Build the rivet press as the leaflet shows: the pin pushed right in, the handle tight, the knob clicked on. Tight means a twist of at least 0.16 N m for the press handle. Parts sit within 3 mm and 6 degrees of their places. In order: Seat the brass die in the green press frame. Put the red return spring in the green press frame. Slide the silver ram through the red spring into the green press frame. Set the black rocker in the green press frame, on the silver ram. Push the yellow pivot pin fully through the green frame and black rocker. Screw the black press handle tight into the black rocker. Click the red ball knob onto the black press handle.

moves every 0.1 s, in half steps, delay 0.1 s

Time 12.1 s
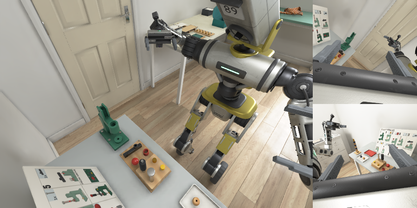C545 R509572409509507401401496491110e553606500 L569567298414507550543459580110e635629295

hold
R500496500 L500496500
R500484500e500484500 L500484500e500484500
R500468500e502466501 L500468500e499468502
R500456500e500456500 L500454500e500454500
R500446500e493452502 L500446500e500448494
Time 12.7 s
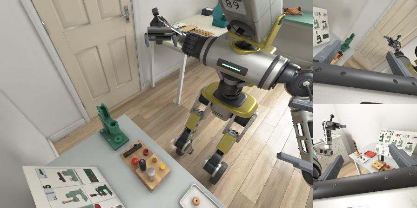C545 R509566409509507401401496491110e553600500 L569561298414507550543459580110e635623295

R500446500e493454502 L500448500e500450494
R500456500e498458499 L500456500e501456498
R500460500e500460500 L500458500e500458500
R500462500e502460499 L500460500e499460502
R500460500e502458501 L500460500e499460502
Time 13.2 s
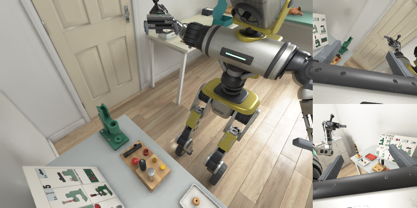C545 R509554409509507401401496491110e552591500 L569549298414507550543459580110e635612294

R500458500e502458501 L500460500e499460502
R500462500e504460499 L500464500e501462504
R500474500e509466497 L500474500e502472509
hold
hold
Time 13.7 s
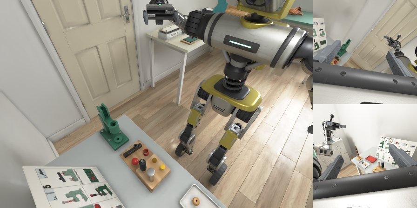C545 R509546409509507401401496491110e553580500 L569541298414507550543459580110e635602295

hold
hold
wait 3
R498498499498500499500
R494496498494502498500
R490494499491502495500
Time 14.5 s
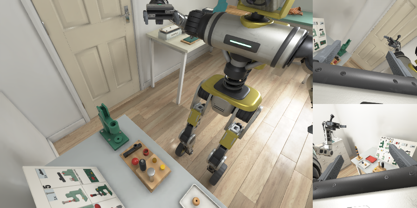C545 R509546409509506401401496491110e553580500 L569541297414507550543459580110e635602295

R488494499489502495500
R484492499487502494500
R480492498486504492500e490522493
R478492498484504491500e488526490
R476492497482504490500e489526488
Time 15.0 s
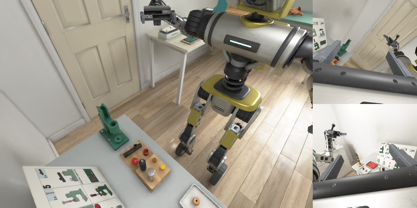C545 R505544409507496400400501493110e552583498 L569541298414507550543459580110e635602295

R471490498478504489500e489524488
R468492497477506487500e489528486
R464494496477506485500e486530485
R462494493476506482500e485532481
R459496492477504481500e482532482
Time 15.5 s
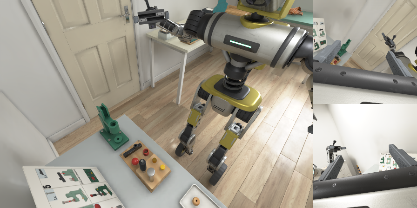C545 R497542407501476403401511496110e549591495 L569541298414507550543459580110e635602295

R457500489475504480500e482534478
R454504486475504478500e480536475
R453508482476504476500
R452512478476504474500
R452516471476502474500
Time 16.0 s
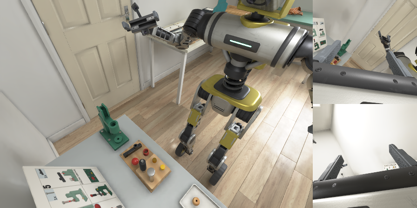C545 R485542404491455411405529495110e543600489 L569541297414507550543459580110e635602295

R453520463479500473500
R457524454481500472500
R460526444484498468500
R466530438486496469500
R471534429490494470500
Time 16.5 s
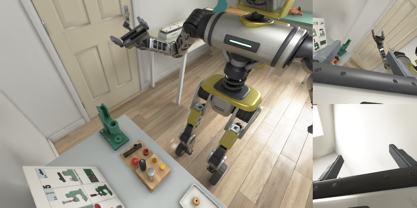C545 R473549391476443421417554486110e534611477 L569541298414507550543459580110e635602295

R478536418493494469500
R489538409496492470500
R499542404500490471500
R509542398504488472500
R520542391508486473500
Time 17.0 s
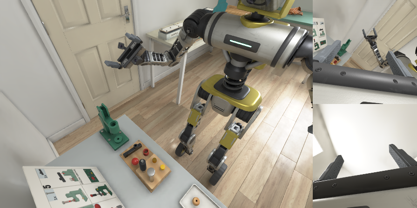C545 R469558370467446422434572478110e526616466 L569541297414507550543459580110e635602295

R531546388513486477500
R545548390516484480500
R555550393520484483500
R564552398522484488500
R573556403526484491500
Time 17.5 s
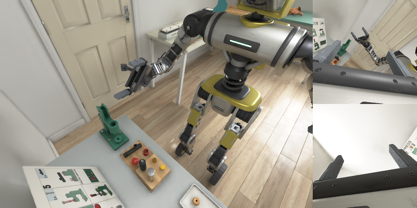C545 R481571339469464412454587481110e513618450 L569541298414507550543459580110e635602295

R579558411527484493500
R582562420530484496500
R583568431531486501500
R580572442532488505500e463484458
R578574454533488510500e460478459
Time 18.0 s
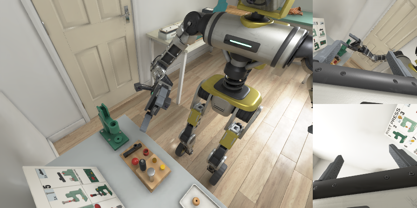C545 R500585319479487403458591496110e506616440 L569541297414507550543459580110e635602295

R571578465534488512500e459474461
R564580475535490517500e463472462
R554582487534492518500e465470464
R547580497534494520500e468470468
R534582506531496522500e469470470
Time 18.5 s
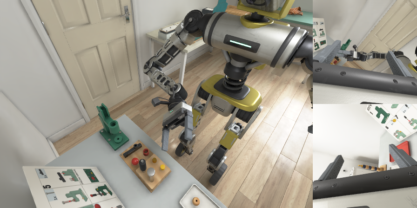C545 R518606310488514402446582519110e497610429 L569541297414507550543459580110e635602295

R524578511530496526500e471468471
R511576518529498527500e473468473
R504570522527498527500e476468474
R495566525526500526500e478470477
R485560529524502526500e479470479
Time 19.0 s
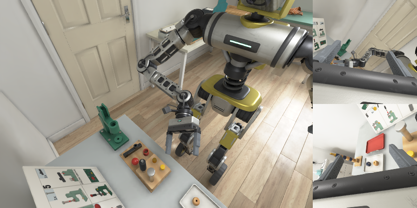C545 R523627314484537408429560537110e490602422 L569541297414507550543459580110e635602295

R478554531523502528500e480472482
R472548531521502527500e484472483
R470542531519502527500e486472485
R468536530516502524500e488474486
R466530530514504523500e487478488
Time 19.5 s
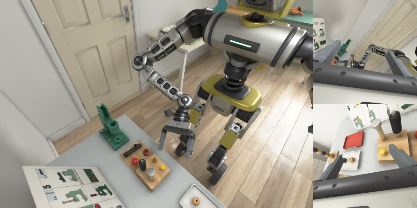C545 R516641323470549418417529548110e484593417 L569541297414507550543459580110e635602295

R465526527515504521500e489480488
R467520526513502520500e490480491
R470516523509502517500e493482494
R473512519508502515500e495486494
R478510517507504512500e495488494
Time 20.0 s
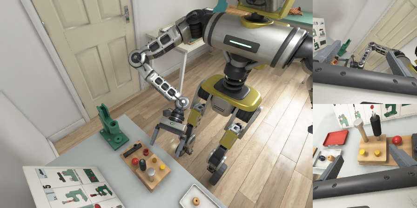C545 R508647329460550424415510552110e482589415 L569541297414507550543459580110e635602295

R481508513505502510500e495490494
R486504511504502507500e497492497
R489502507e498496499
R495500503501500502500
hold
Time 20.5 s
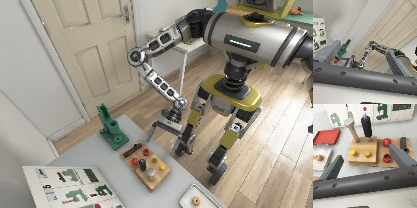C545 R504649332454550427415500553110e481587414 L569541298414507550543459580110e635602295

hold
hold
R502500501500500500460
R500502500500500500460
R500502500500500500460
R500500500500500500466
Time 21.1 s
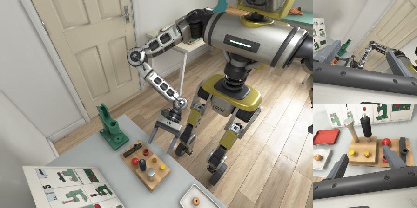C545 R504649332454550427415500553070e481587414 L569541297414507550543459580110e635602295

hold
hold
R495510494
R490526485
R485542475
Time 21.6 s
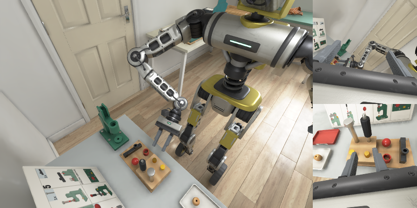C545 R503650331454550427415500553036e482588413 L569541298414507550543459580110e635602295

R482548470
R482546470
R485536475
R490524485
hold
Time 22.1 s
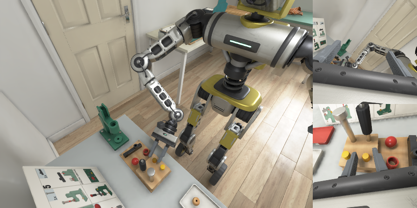C545 R499660324454550427415500553036e485592409 L569541297414507550543459580110e635602295

hold
hold
R499500502500500500464
hold
hold
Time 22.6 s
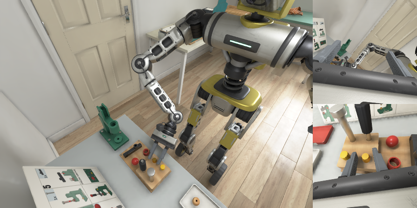C545 R498662324454550427415500553027e486592409 L569541297414507550543459580110e635602295

hold
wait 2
R500480500
R497458503500502500500
R485448523500508500500
R470454543500514500500e476470532
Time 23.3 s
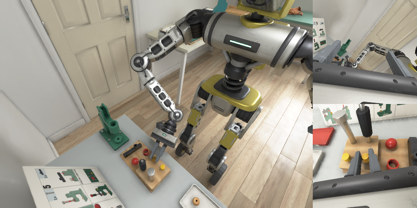C545 R498658324453550427416500554019e484590410 L569541297414507550543459580110e635602295

R450470562500522500500e477474543
R435488570500526500500
R425502571500528500500
R418506565500528500500
R413510555500528500500
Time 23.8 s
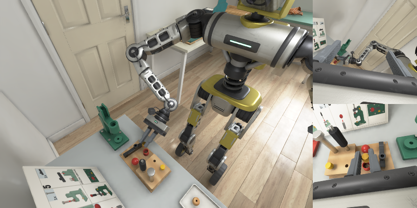C545 R484651340440550437427500569019e479585422 L569541298414507550543459580110e635602295

R409514546500526500500
R407518539500524500500e495490517
R407520533500524500500
R418518524500520500500
R437516517500514500500
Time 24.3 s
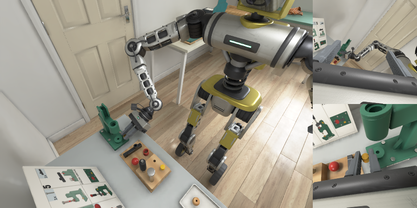C545 R460655352427550453446500584019e477583429 L569541298414507550543459580110e635602295

R464508508500508500500
hold
hold
hold
hold
R500502500
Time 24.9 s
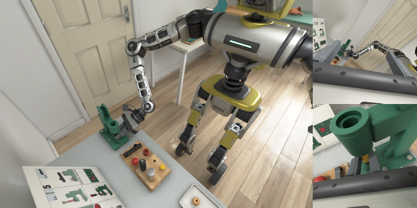C545 R451657354424550458452500588019e477583430 L569541297414507550543459580110e635602295

R502506501499500502500
R502510499
R502510499501500502500
R500510500
R500510500
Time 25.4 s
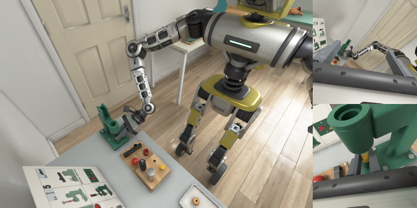C545 R452659354424549458452499588019e478584429 L569541297414507550543459580110e635602295

R500510500
R500510500
R500508500
R500508500
R500510500
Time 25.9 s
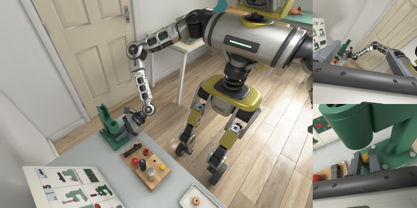C545 R452662354424549458452499588019e479586428 L569541298414507550543459580110e635602295

hold
hold
hold
R500500500500500500500
hold
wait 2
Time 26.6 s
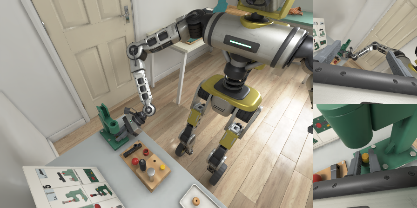C545 R452662354423549458452499588019e479586428 L569541298414507550543459580110e635602295

R498502499500500500517
hold
R500500500
hold
R504498501
R516492509
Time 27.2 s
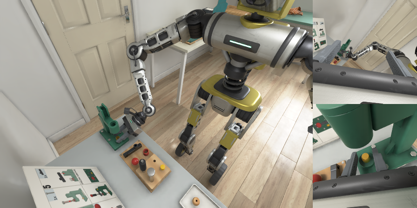C545 R452662354423549458452499588036e479586428 L569541297414507550543459580110e635602295

R534484518501500498500
R555472527
R570462525504498495503
R577468508510492488500
R573482486514488479500
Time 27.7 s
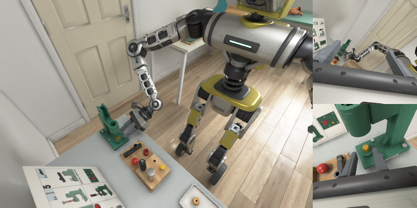C545 R462656358425551458451499587039e478584433 L569541298414507550543459580110e635602295

R559496470518486476500
R549502460518486474500e492480464
R542506458518486474500
R542508458520486475503
R540510458520486475500
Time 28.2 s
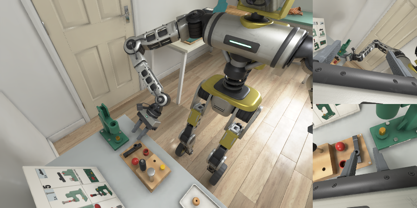C545 R478655351443571460441498580039e476580427 L569541297414507550543459580110e635602295

R540510458518486474500
R537508461516488474500
R533506466515490477500
R526504474511492483500
R518502482507494490500
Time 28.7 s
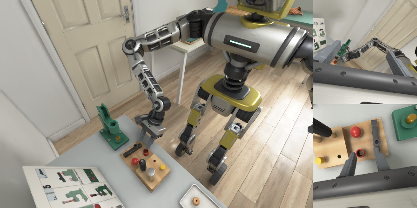C545 R488657341465588468431499573042e477577416 L569541298414507550543459580110e635602295

R509500490504496495500
hold
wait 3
R499500502
R499502502
R499502502
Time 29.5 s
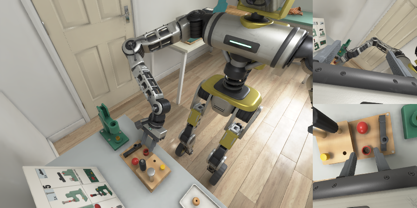C545 R490657339470591470429500570042e477576413 L569541297414507550543459580110e635602295

hold
hold
R493524496
R488546492
R490552491
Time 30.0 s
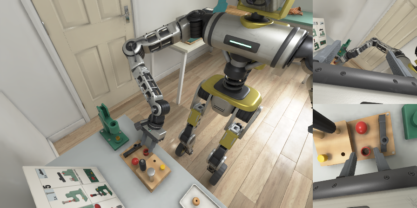C545 R489661338470591470429500571042e477577413 L569541298414507550543459580110e635602295

R492542491
R495526496
hold
R500500500
R500498500500500500460
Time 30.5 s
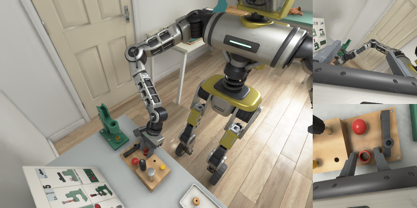C545 R488668337470591470429500570042e480582411 L569541298414507550543459580110e635602295

hold
R500500500
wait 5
R501498498
hold
hold
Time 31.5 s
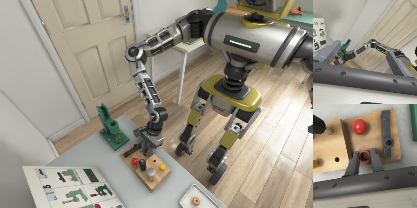C545 R488668337470591470429500570026e480582411 L569541297414507550543459580110e635602295

hold
R500476500
R498448501
R488424505499502502500
R478412512499504504500
R463408518496508505500e479446536
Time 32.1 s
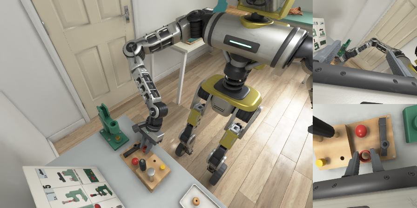C545 R487659337470590470429500571026e477577413 L569541297414507550543459580110e635602295

R451412523494510505500e481446544
R439424530494512507500
R429432535493512510500
R422440537493514510500
R420444539493516510500
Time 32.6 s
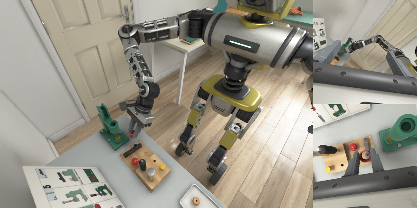C545 R471635345460586468437500578026e472563429 L569541297414507550543459580110e635602295

R420448539493516510500
R425456536493514510500
R444488527493510508500
R468518516496506505500
R488522507
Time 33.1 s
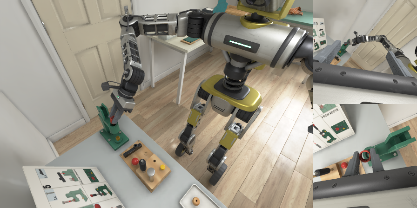C545 R453626354450580468447500585026e473561439 L569541298414507550543459580110e635602295

hold
R500500500
hold
hold
R500506500
R500512500
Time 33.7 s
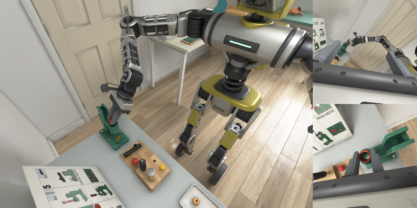C545 R452629354449580469447500585026e473561439 L569541297414507550543459580110e635602295

R500514500
R502510501
R506506502
R507504504501500498500
R503504503507500490500
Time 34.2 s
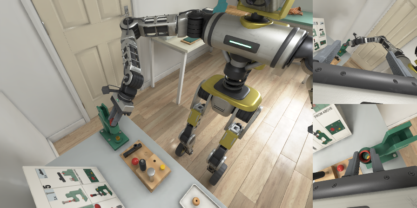C545 R453631354449580469447500585026e473562439 L569541297414507550543459580110e635602295

R500504500512500481500
R499504498515500477500
R499504498513500479500e497484476
R499502498508500486500
R498502499
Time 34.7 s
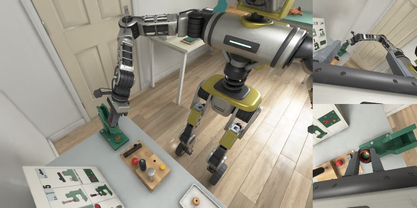C545 R452632354464591478447500585026e472559435 L569541297414507550543459580110e635602295

R498502499
R498504499
hold
hold
R500504500500500500514
hold
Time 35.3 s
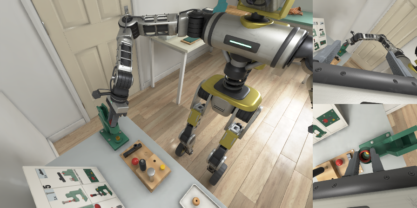C545 R452632354464591478447500585026e472559434 L569541298414507550543459580110e635602295

hold
hold
R505488504
R512466508
R529458494500492500500
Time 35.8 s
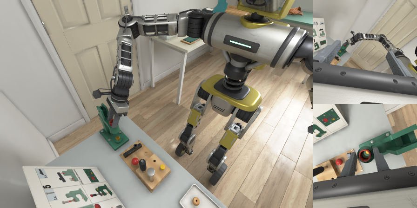C545 R454630355465591478447500585040e472558436 L569541297414507550543459580110e635602295

R547466468498480499500
R561484443498470499503
R565498430499466502500
R566506424499464502500
R565508423498464501500
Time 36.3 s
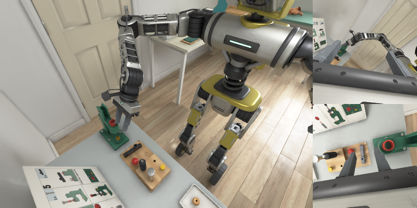C545 R469626341471590469427500569043e472558426 L569541297414507550543459580110e635602295

R565510423498464499500
R565510423498464499500e509500436
R564508425498464501500
R564508425498464501500
R564512425498464501503
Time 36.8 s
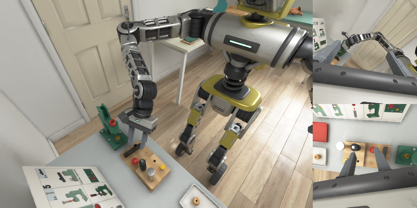C545 R484628322481590460410500544043e474559412 L569541297414507550543459580110e635602295

R563516427498464501500
R549524440499472502500
R529536459500484500500
R511534478498492499500
R502518492
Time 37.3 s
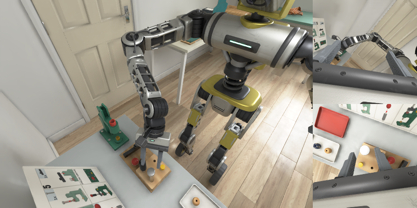C545 R497635307490590456402500521046e480564397 L569541297414507550543459580110e635602295

hold
hold
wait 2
R499524496
R499548489
R500554487
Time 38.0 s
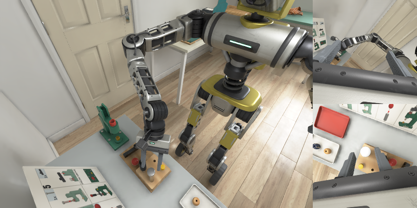C545 R497639306491589456402500520046e482568395 L569541298414507550543459580110e635602295

R497542491
R499524496500500500500
hold
hold
R500500500500500500460
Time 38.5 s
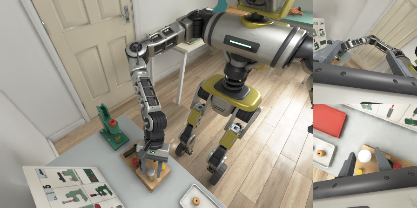C545 R497647304491589456402500520046e484571393 L569541297414507550543459580110e635602295

R498500499500500500460
R500500500500500500463
R500500500
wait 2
R500476500
R500450500
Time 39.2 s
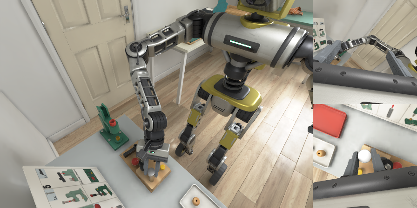C545 R497647304491589456402500520029e484571393 L569541297414507550543459580110e635602295

R498420499
R499404504500502500500e487446509
R497394510500504500500e485440516
R491398522500508500500e481438530
R482416547500514500500
